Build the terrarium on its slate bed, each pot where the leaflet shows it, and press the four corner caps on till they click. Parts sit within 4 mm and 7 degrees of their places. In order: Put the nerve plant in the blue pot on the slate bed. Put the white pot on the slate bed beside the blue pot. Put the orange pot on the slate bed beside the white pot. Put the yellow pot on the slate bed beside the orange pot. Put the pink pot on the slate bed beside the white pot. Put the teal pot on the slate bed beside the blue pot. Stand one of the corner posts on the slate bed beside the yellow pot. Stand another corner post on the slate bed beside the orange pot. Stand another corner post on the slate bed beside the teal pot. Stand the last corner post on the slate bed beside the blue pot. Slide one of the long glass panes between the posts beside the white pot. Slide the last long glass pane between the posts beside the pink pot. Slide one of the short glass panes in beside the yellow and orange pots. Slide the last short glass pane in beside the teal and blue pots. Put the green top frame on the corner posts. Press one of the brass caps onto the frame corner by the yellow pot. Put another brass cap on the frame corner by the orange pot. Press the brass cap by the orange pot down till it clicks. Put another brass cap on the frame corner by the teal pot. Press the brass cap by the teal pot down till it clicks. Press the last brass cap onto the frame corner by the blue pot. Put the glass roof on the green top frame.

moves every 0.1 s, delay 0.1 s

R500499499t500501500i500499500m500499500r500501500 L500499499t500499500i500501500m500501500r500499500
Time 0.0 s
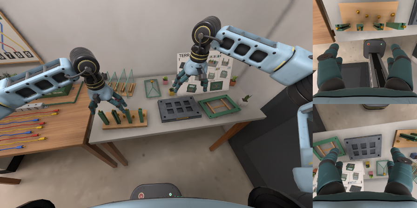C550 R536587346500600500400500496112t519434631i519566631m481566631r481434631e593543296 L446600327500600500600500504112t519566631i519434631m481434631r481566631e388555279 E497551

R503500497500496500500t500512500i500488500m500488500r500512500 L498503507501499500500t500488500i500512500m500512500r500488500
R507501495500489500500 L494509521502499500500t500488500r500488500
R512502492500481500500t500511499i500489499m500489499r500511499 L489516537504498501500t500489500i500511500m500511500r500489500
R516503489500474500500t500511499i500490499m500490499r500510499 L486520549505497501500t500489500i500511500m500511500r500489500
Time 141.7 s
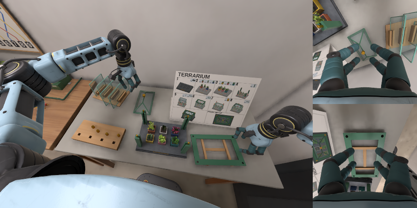C553 R596629292500600501498501400046t519469631i519531631m481530631r481470631e624552226 L465604358500600499418501558024t519520631i519480631m481480631r481519631e404554312 E515553

B526528500
B518521500
B510512500
hold
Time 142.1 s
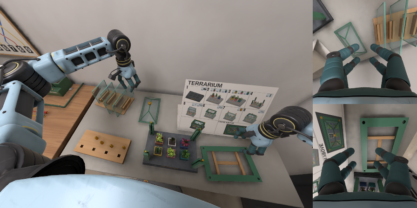C553 R596629291500600500498500400046t519469631i519531631m481530631r481470631e626552222 L465604357501600499418501558024t519520631i519480631m481480631r481519631e406554308 E515553

hold
hold
hold
hold
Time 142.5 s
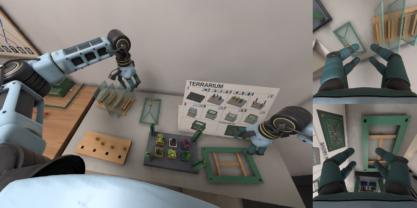C553 R596629292500600501498501400046t519469631i519531631m481530631r481470631e625552224 L465604358500600500418500558024t519520631i519480631m481480631r481519631e405554310 E515553

hold
hold
hold
hold
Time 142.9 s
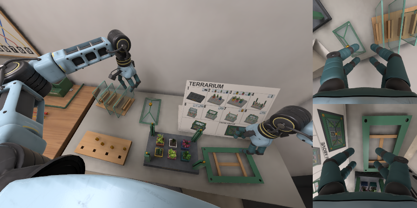C553 R596629292500600501498501400046t519469631i519531631m481530631r481470631e625552223 L465604358500600499418501558024t519520631i519480631m481480631r481519631e405554309 E515553

hold
hold
L488502496500497500500
L476505493500493500500
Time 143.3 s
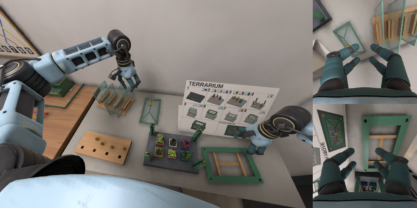C553 R596629292500600501498501400046t519469631i519531631m481530631r481470631e625552224 L465604358500600500418500558024t519520631i519480631m481480631r481519631e405554310 E515553

L463509489500489500500
L455513487500486500500
L453519486500486500500
L456524488500487500500
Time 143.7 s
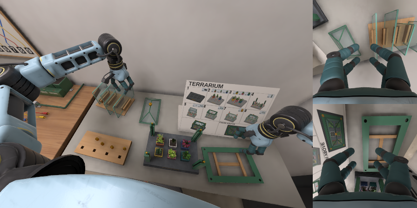C553 R596629292500600501498501400046t519469631i519531631m481530631r481470631e625552224 L454607355500600500412500548024t519520631i519480631m481480631r481519631e397555304 E515553

L470525491500491500500
L484522495
L494515498
L499508499
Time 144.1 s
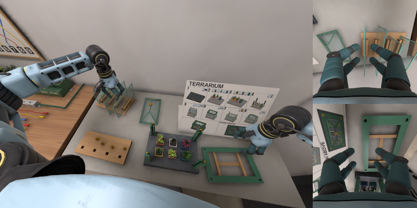C553 R596629292500600501498501400046t519469631i519531631m481530631r481470631e625552224 L443615352501600500407501537024t519520631i519480631m481480631r481519631e390556296 E515553

hold
hold
L499500499
L499500499
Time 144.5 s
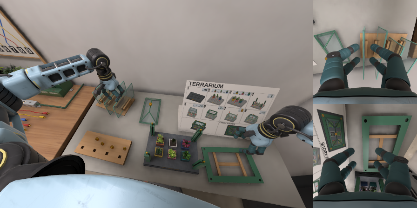C553 R596629292500600501498501400046t519469631i519531631m481530631r481470631e625552224 L442618352501600500407500537024t519520631i519480631m481480631r481519631e390557296 E515553

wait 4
L501500498
hold
hold
hold
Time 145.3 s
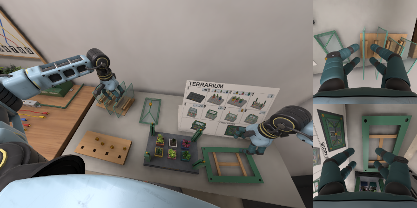C553 R596629292500600501498501400046t519469631i519531631m481530631r481470631e625552224 L442618352500600500407500537024t519520631i519480631m481480631r481519631e390557296 E515553

L500508499500500501500
L501517498
L501524498
L500525498
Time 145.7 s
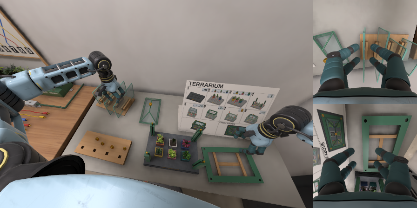C553 R596629292500600501498501400046t519469631i519531631m481530631r481470631e625552224 L443622352500600500407500537024t519520631i519480631m481480631r481519631e390558296 E515553

L500521498
L499515498
L500508499
hold
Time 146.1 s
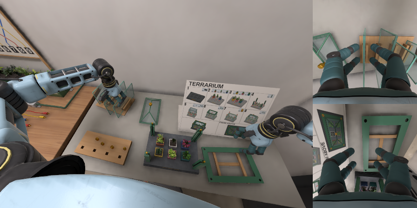C553 R596629292500600501498501400046t519469631i519531631m481530631r481470631e625552224 L443629351500600500407500537024t519520631i519480631m481480631r481519631e391560297 E515553

hold
hold
Lt500495500i500505500m500504500r500495500
hold
Lt500495500i500505500m500504500r500495500
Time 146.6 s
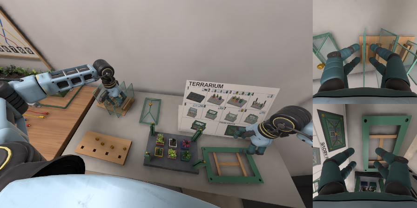C553 R596629292500600501498501400046t519469631i519531631m481530631r481470631e625552224 L443629352500600500407500537019t519517631i519482631m481482631r481517631e391560297 E515553

Lt500495500i500505500m500504500r500495500
Lt500495500i500505500m500504500r500495500
Lt500495500i500505500m500504500r500495500
Lt500495500i500505500m500504500r500495500
